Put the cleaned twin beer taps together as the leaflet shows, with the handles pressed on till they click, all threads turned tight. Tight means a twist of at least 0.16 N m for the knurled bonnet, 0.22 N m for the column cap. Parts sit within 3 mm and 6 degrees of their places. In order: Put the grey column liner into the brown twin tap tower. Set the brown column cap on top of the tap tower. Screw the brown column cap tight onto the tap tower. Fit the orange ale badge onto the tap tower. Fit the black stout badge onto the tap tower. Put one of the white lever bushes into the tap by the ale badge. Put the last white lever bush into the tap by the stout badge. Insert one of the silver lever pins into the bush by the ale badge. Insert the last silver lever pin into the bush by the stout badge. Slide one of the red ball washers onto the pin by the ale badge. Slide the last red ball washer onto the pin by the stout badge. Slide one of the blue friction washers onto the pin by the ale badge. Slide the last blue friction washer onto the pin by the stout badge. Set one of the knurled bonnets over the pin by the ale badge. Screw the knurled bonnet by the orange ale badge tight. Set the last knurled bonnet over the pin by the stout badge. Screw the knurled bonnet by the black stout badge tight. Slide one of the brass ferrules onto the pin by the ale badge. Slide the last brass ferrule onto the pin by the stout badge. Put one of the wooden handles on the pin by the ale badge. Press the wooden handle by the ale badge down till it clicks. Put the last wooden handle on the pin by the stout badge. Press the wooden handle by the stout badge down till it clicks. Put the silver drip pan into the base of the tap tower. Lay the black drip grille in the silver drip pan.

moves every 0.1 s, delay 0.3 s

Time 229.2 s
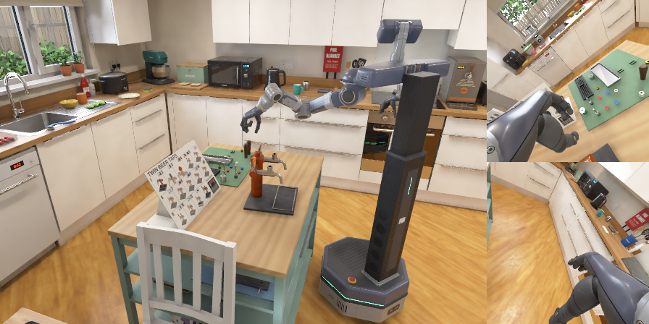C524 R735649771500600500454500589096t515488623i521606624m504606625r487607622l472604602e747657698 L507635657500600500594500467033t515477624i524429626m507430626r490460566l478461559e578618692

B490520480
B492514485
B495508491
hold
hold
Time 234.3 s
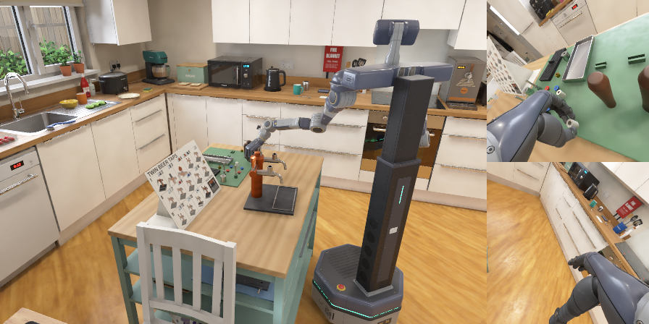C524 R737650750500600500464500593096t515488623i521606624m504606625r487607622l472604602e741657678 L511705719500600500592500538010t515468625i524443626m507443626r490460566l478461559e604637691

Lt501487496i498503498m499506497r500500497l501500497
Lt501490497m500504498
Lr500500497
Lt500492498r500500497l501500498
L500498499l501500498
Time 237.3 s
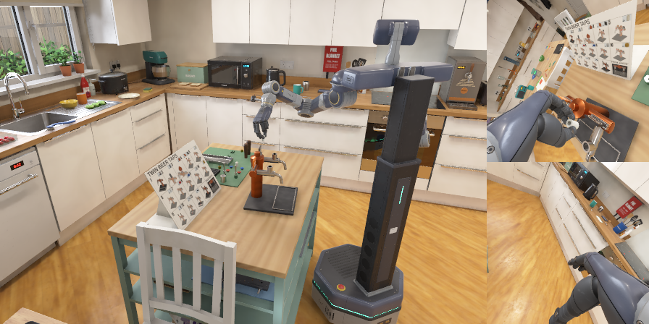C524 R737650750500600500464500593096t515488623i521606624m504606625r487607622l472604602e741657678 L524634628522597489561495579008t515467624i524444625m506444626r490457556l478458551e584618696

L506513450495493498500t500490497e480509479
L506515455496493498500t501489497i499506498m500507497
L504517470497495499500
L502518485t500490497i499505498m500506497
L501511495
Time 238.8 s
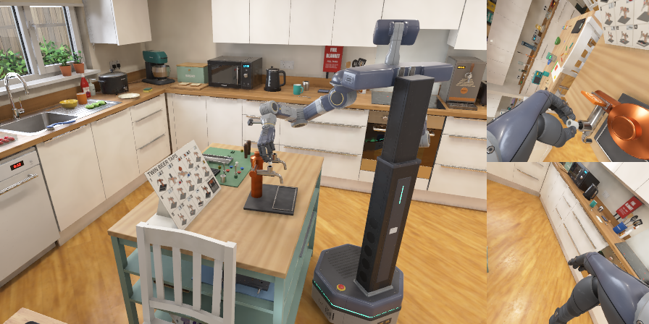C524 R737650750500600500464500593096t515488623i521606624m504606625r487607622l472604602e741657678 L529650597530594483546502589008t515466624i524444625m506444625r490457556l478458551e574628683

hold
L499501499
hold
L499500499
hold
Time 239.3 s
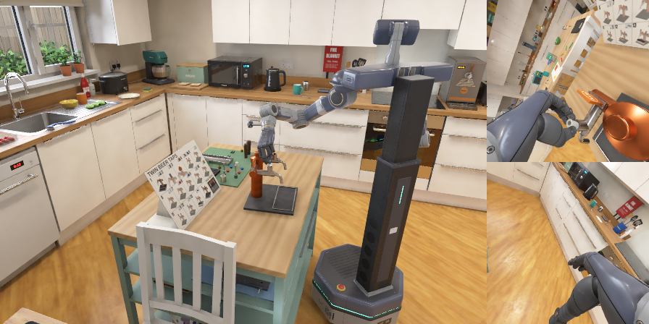C524 R737650750500600500464500593096t515488623i521606624m504606625r487607622l472604602e741657678 L528652597530594482546502589008t515466624i524444625m506444625r490457556l478458551e575629683

L501500500
L501500501
L501500500501500501500
L502500499502500504500
L502500498504500507500
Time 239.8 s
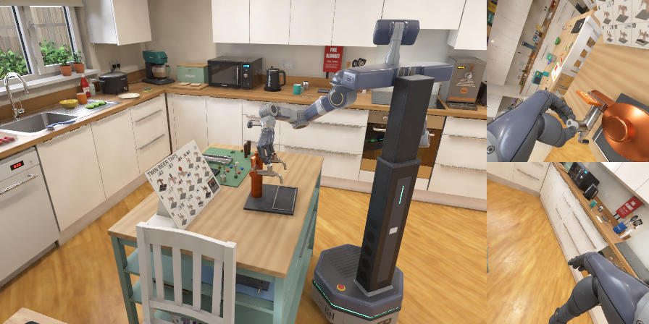C524 R737650750500600500464500593096t515488623i521606624m504606625r487607622l472604602e741657678 L528652597530594482546502589008t515467624i524444625m506444625r490457556l478458551e576629683

L503501497505501509500t501489497e500495504
L504501496507500511500i499505498
L506501497507500513500t501488497
L506501497507500513500t501488496
L505501497506500512500
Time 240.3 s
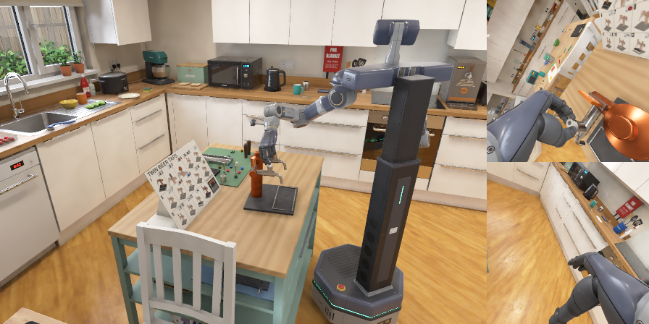C524 R737650750500600500464500593096t515488623i521606624m504606625r487607622l472604602e741657678 L529653597514599491546502589008t515466624i524444625m506443625r490457556l478458551e575628684

L503501497504500507500
hold
hold
hold
hold
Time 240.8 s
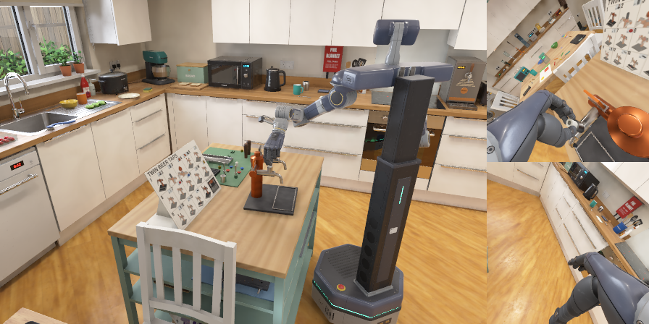C524 R737650750500600500464500593096t515488623i521606624m504606625r487607622l472604602e741657678 L530653596500600498546502589008t515466624i524444625m506443626r490457556l478458551e576628685

L501503499
L501507499
hold
hold
L500500499
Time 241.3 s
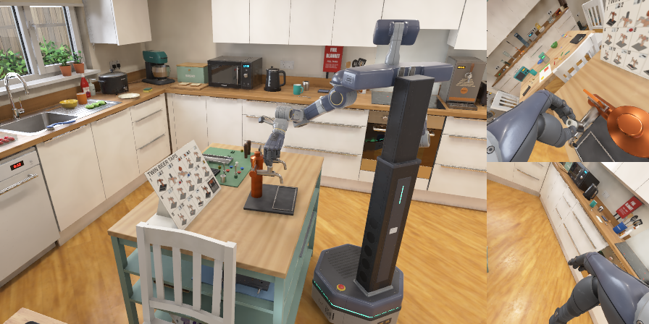C524 R737650750500600500464500593096t515488623i521606624m504606625r487607622l472604602e741657678 L530655596500600498546502589008t515466624i524444625m506443626r490457556l478458551e577628685

hold
hold
hold
hold
hold
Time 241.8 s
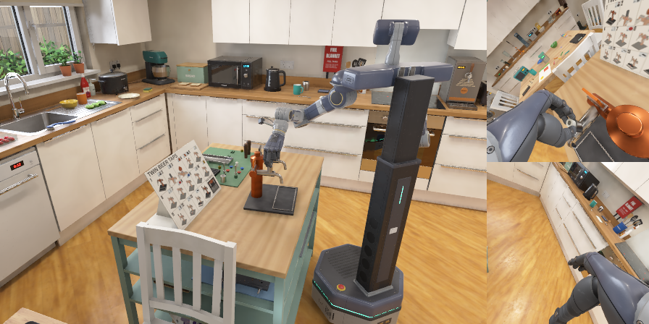C524 R737650750500600500464500593096t515488623i521606624m504606625r487607622l472604602e741657678 L530655596501600498546502589008t515466624i524444625m506443625r490457556l478458551e577629685

L501501499
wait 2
Lt501494499i499503499m500503499
Lt499500500i500501500m500501500
L500500499t500501500i500498500m500498500
Lt500502500i500497500m500497500
Lt500503500i500496500m500495500
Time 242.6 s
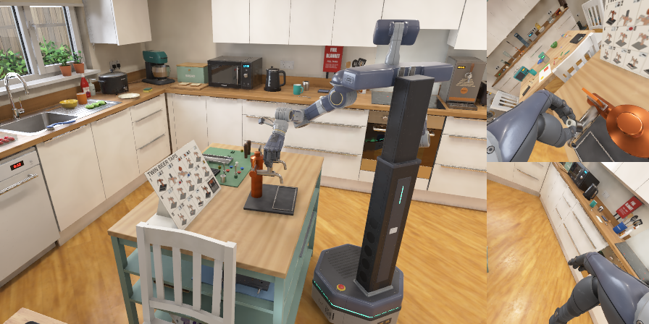C524 R737650750500600500464500593096t515488623i521606624m504606625r487607622l472604602e741657678 L530655596500600498546502589008t515467624i524444625m507443625r490457556l478458551e577629685

Lt500508500i500490500m500489500r500501502l500501501
Lt500509500i500488500m500485500r500500504l500500503
Lt500506500i500491500m500487500r500501504l500501504
Lm500496500r500501503
Lm500501500r500503504l501503504
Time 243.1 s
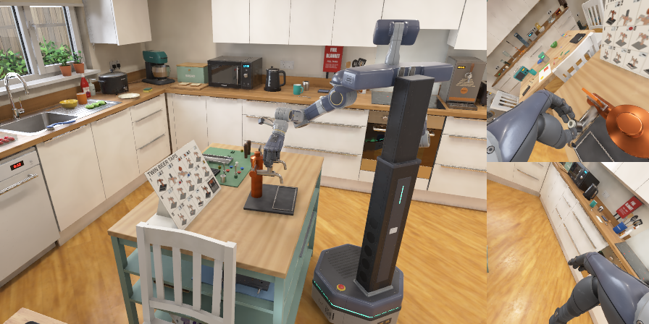C524 R737650750500600500464500593096t515488623i521606624m504606625r487607622l472604602e741657678 L530655596501600498546502589022t515473625i524436625m506435625r490457557l478459552e577629685

Lm500503500r500502504l501502503
Li499500500r500501505l501501503
L500493500r500500502
L500481502500501501500r500500502l500500502
L496473512500504500500l500500501
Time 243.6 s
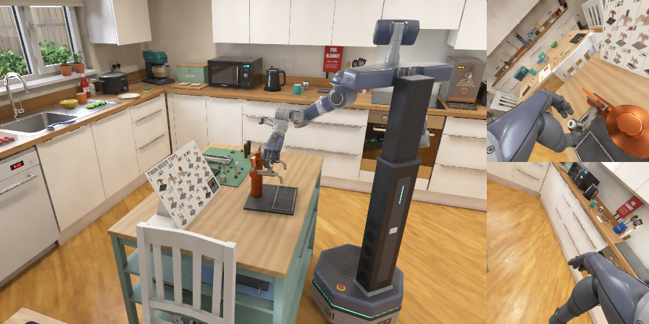C524 R737650750500600500464500593096t515488623i521606624m504606625r487607622l472604602e741657678 L530655596501600498546502589033t515477625i524430625m506429625r490460564l479461558e577629685

L490472528500509500500
L486476541500513500500e513486519
L484482547501514499500
L483489549501515499500
L482496549501516500500
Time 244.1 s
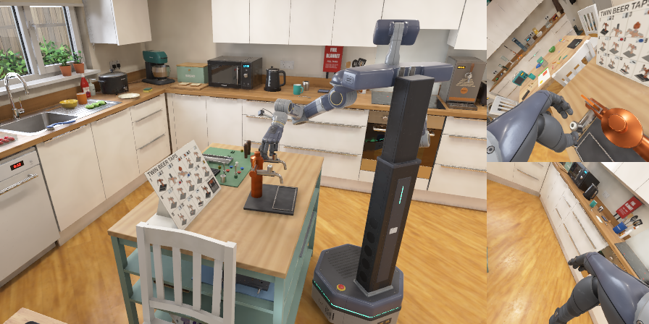C524 R737650749500600500464500593096t515488623i521606624m504606625r487607622l472604602e741657678 L527644605500600497554502584033t515477625i523430625m506429625r490460566l479461559e578623690

L482503549501516500500
L482509548501515500500
L482514547500515500500e522505506
L483517547501515500500e520505505
L484520546501514500500e517507502
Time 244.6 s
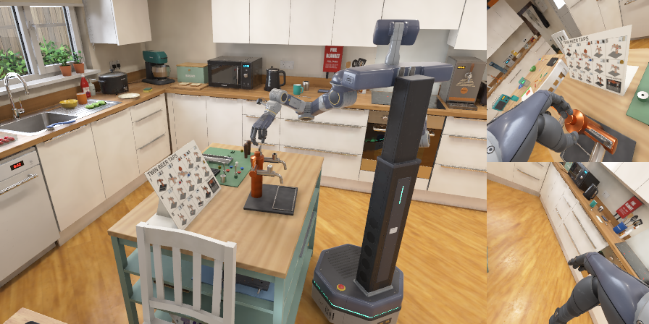C524 R737650750500600500464500593096t515488623i521606624m504606625r487607622l472604602e741657678 L517641633500600498577501564033t515477625i523430625m506430625r490460566l479461559e590623696

L484523544501514500500e514509499
L484525543501514500500e512508498
L485527542501513500500e509508497
L485528542501513500500e506508496
L485528542501513500500e503507496
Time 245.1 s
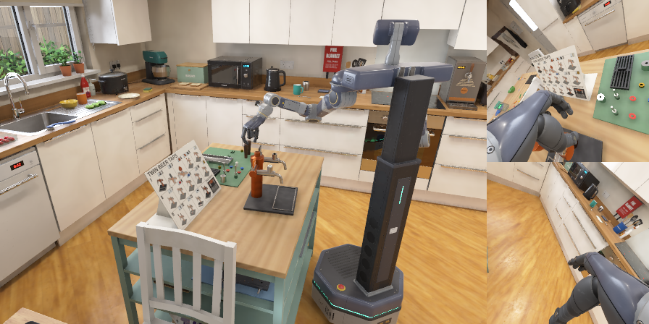C524 R737650750500600500464500593096t515488623i521606624m504606625r487607622l472604602e741657678 L507652659500600499591500541033t515477625i523430625m506430625r490460566l479461559e599627697

L485528542500513501500e500506496
L485529541500513501500e497505496
L485529541501513500500
L484528541501513500500
L485529538501512501500
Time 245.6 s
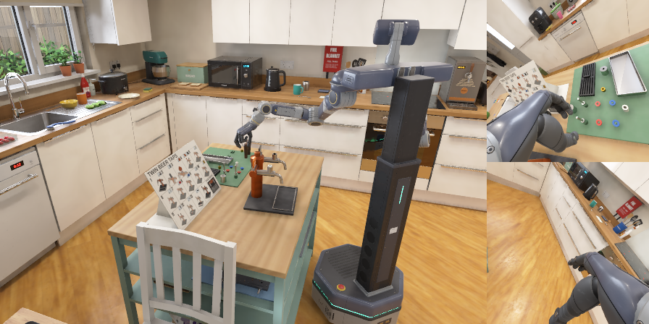C524 R737650750500600500464500593096t515488623i521606624m504606625r487607622l472604602e741657678 L498668683500600499599500516033t515477625i523430625m506430625r490460566l479461559e599630695

L487531534501511501500
L490531526501509501500
L493530517501506501500
L496527508e491502494
L498523502500501500500e493502495
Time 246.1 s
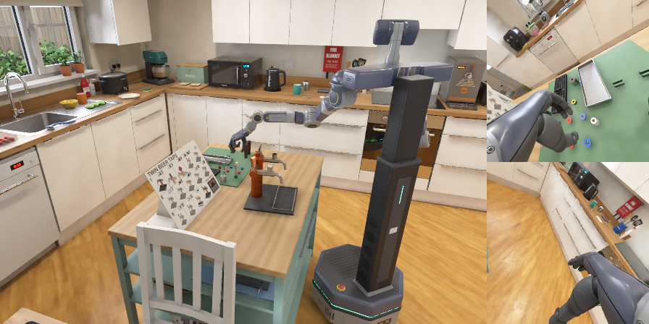C524 R737650750500600500464500593096t515488623i521606624m504606625r487607622l472604602e741657678 L490685705501600500600499493033t515477625i523430625m506430625r490460566l479461559e592632691

L500516500e496503496
L501507499
L500501499
hold
hold
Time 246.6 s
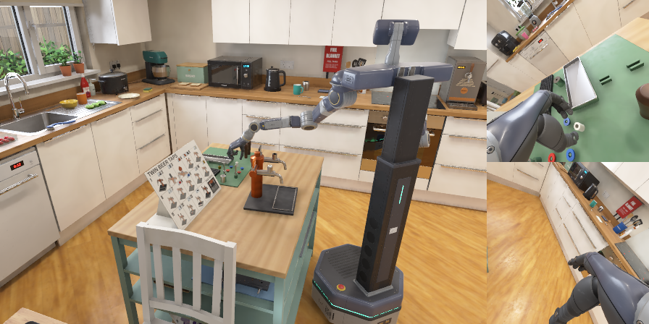C524 R737650750500600500464500593096t515488623i521606624m504606625r487607622l472604602e741657678 L489698709501600500599499489033t515477625i523430625m506430625r490460566l479461559e590633689

hold
hold
L500498499
hold
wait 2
L501506499
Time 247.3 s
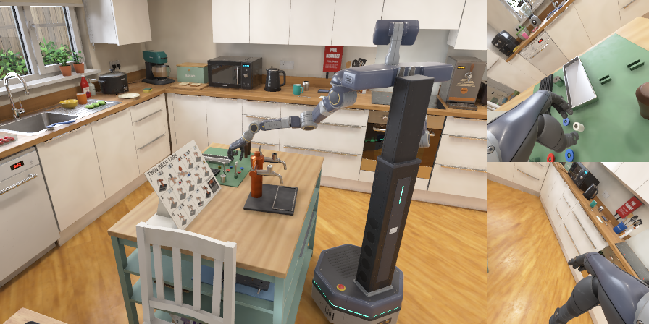C524 R737650750500600500464500593096t515488623i521606624m504606625r487607622l472604602e741657678 L489698709500600500599500489033t515477625i523430625m506430625r490460566l479461559e589633689

L501513499500500501500
L501515498
L501513499
L501507499501500500500
hold
L500499499
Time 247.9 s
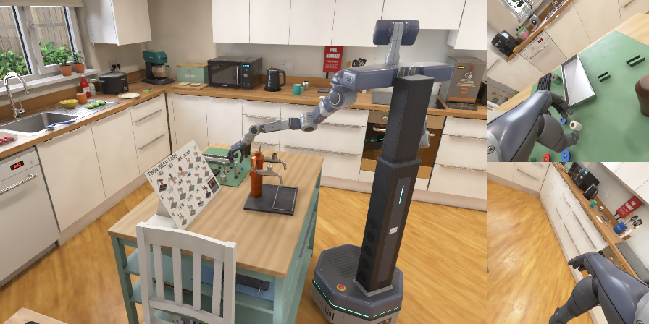C524 R737650750500600500464500593096t515488623i521606624m504606625r487607622l472604602e741657678 L489703708500600500599500489033t515477625i523430625m506430625r490460566l479461559e589635687

hold
Lt500495500i500504500m500504500
Lt500494500i500505500m500505500
Lt500494500i500505500m500505500
Lt500495500i500505500m500505500
Lt500495500i500505500m500505500
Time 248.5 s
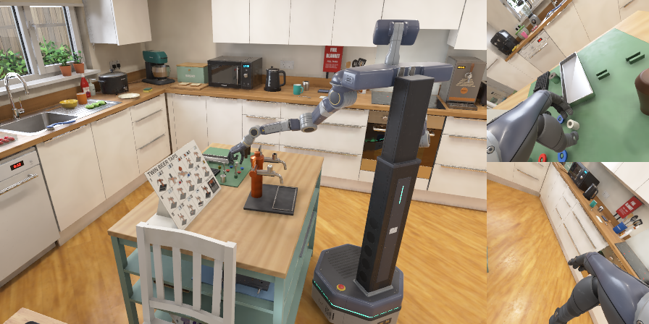C524 R737650750500600500464500593096t515488623i521606624m504606625r487607622l472604602e741657678 L489705709500600500599500489029t515475625i523432625m506431625r490460566l479461559e588635687

Lt500495500i500505500m500505500
Lt500495500i500506500m500505500
Lt500495500i500506500m500505500
Lt500499500i500504500m500505500
Lt501495498i500502499m500501499
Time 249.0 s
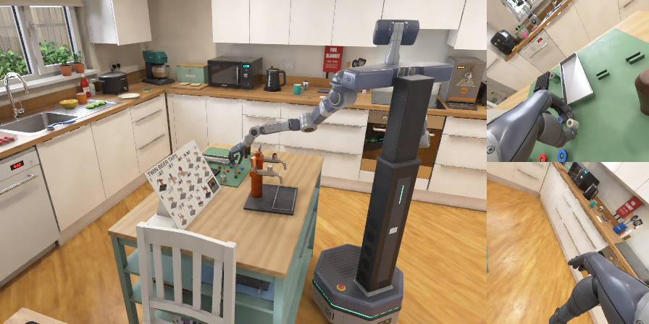C524 R737650750500600500464500593096t515488623i521606624m504606625r487607622l472604602e741657678 L489705709500600500599500489013t515467625i523439626m506439625r490460566l479461559e588635687

Lt501490496i499503498m500502498r500499498l500499498
Lt502485495i499504498m499504497r500500497l501500497
Lt501488496i499505498l501499497
Li499506498r500500497l501499497
Li499507498m500505498r500500497
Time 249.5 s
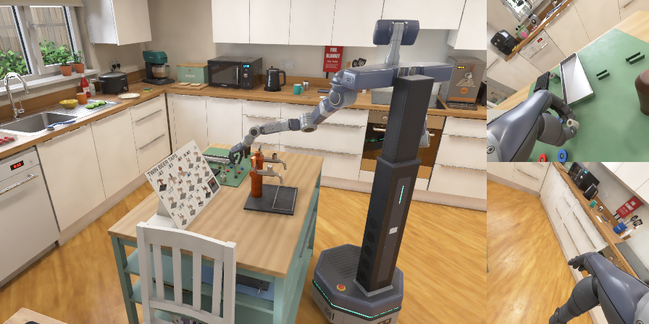C524 R737650750500600500464500593096t515488623i521606624m504606625r487607622l472604602e741657678 L489705709500600500599500489009t515465624i524441626m507441625r490460565l478461558e588635687

L500498499r500500497l500500498
L500496499r500500497l500500498
L501486499
L502476497500499500500t502491497r500499497l500499498
L506466490500494499500
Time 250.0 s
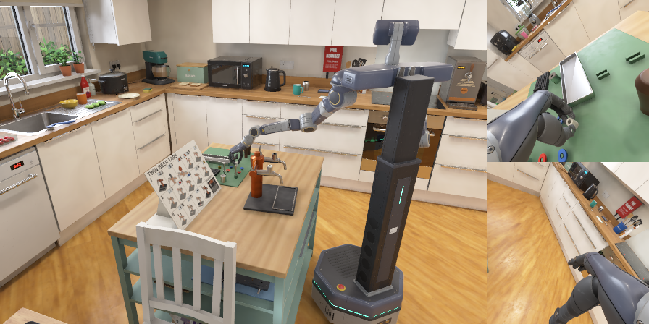C524 R737650750500600500464500593096t515488623i521606624m504606625r487607622l472604602e741657678 L489704709500600500599500489008t514464624i524442626m506441625r490460561l479460555e589635687

L511460483500488497500e514490514
L514463478500485497500t503490497r499499498l500499498e514490514
L515469475500483497500
L515473473500482496500
L515473473499482496500r500498499
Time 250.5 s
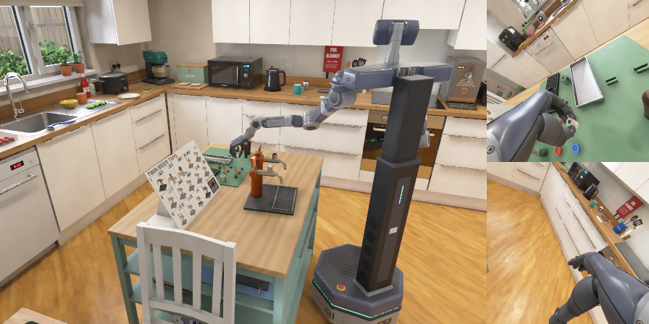C524 R737650750500600500464500593096t515488623i521606624m504606625r487607622l472604602e741657678 L492688704502600501600498501008t514464624i524442626m506441625r490459558l479459552e595632693

L515473473499482496500
L515473474499482496500
L515473474499482496500
L516473474498482496500e499486509
L515473474498482495500
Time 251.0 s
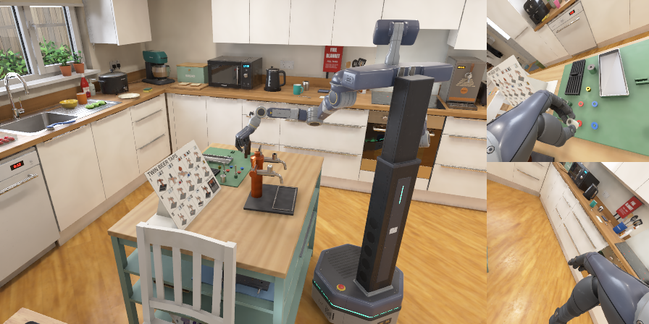C524 R737650750500600500464500593096t515488623i521606624m504606625r487607622l472604602e741657678 L500673690507600502594492534008t515464624i524442626m506442625r490457556l478458551e599628697

L515473474498482495500
L515473473498483496500
L515474473498483496500
L515475474497482496500i498507497
L515477474497482496500
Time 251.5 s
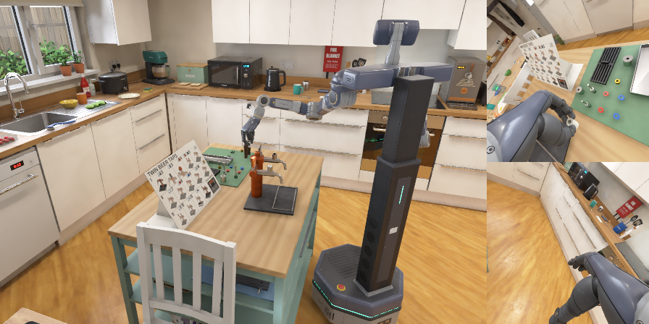C524 R737650750500600500464500593096t515488623i521606624m504606625r487607622l472604602e742657678 L509658676514599503576487564008t515464624i524442626m506442625r490457556l478458551e598621701

L514480474497483496500e489487502
L514483474497483495500
L515485474497483495500
L515487474497483496500
L515490474496483496500
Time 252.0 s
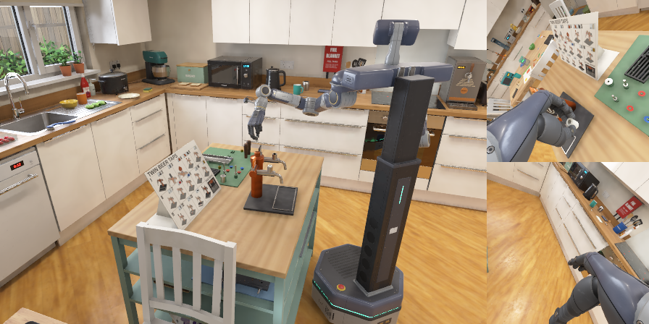C524 R737650750500600500464500593096t515488623i521606624m504606625r487607622l472604602e741657678 L518645662520598504549486586008t515464624i524442625m506442625r490457556l478458551e592615702

L515493475496483496500e488495497
L515496475496484496500e490488500
L515498474496484495500e489487500
L515499474496483495500e489486500
L515500474495483496500e487490497
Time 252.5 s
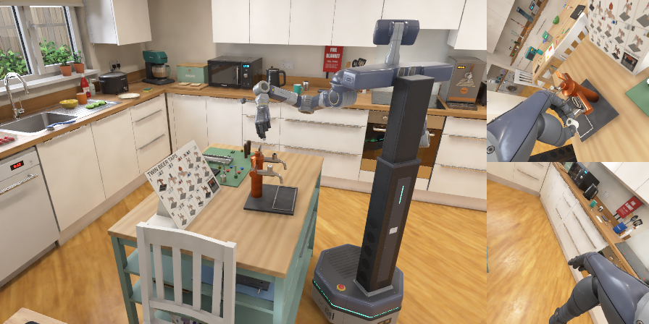C524 R737650750500600500464500593096t515488623i521606624m504606625r487607622l472604602e741657678 L527640649526596506517490598008t515464624i524442625m506442625r490457556l478458551e586611700

L514502475495484496500e487497494
L513504477496486496500e488498494
L509510484497491497500e494496498
L505515492498495498500e498500499
L503510497
